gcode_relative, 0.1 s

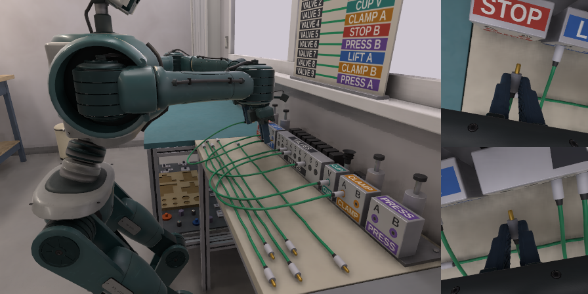R 499 123 871, 21 -1 -98, 0 -100 1, 12. L 487 288 896, 21 -1 -98, 0 -100 1, 12. Base. Camera 140 -765 1184, 20 92 -34, 98 -22 0

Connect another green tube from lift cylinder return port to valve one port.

T1 G91 G1 X3.4 Y-0.1 Z-4.7 A0.3 B0.1 C0.2 S0.0
T2 G91 G1 X1.5 Y0.0 Z-0.3 A0.0 B0.0 C0.0 S0.2
